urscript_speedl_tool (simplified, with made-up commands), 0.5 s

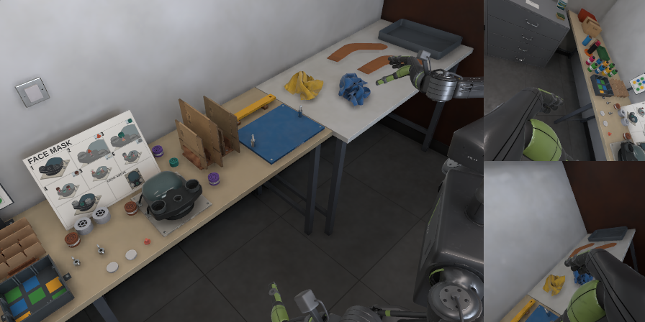R 424 672 1106, -70 44 55, 54 -18 83, 96, tips 15 -12 123, 21 106 124, 4 106 125, -13 107 122, -28 104 102. L -28 722 340, -43 44 79, 71 -37 59, 96, tips 15 12 123, 21 -106 124, 4 -106 125, -13 -107 122, -28 -104 102. Base. Camera 1128, -5 69 73, 100 7 0

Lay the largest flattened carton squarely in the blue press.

right: speedl(in_tool([0.000, 0.000, 0.001, 0.00, 0.00, 0.00]), a=5)
right: rq_move(0)
right: set_thumb([0.000, 0.000, 0.000])
right: set_index([0.000, 0.000, 0.000])
right: set_middle([0.000, 0.000, 0.000])
right: set_ring([0.000, 0.000, 0.000])
right: set_little([0.000, 0.000, 0.000])
left: speedl(in_tool([0.000, -0.001, 0.001, 0.00, 0.00, 0.00]), a=5)
left: rq_move(0)
left: set_thumb([0.000, 0.000, 0.000])
left: set_index([0.000, 0.000, 0.000])
left: set_middle([0.000, 0.000, 0.000])
left: set_ring([0.000, 0.000, 0.000])
left: set_little([0.000, 0.000, 0.000])
set_base([0.244, -0.171, -0.271])
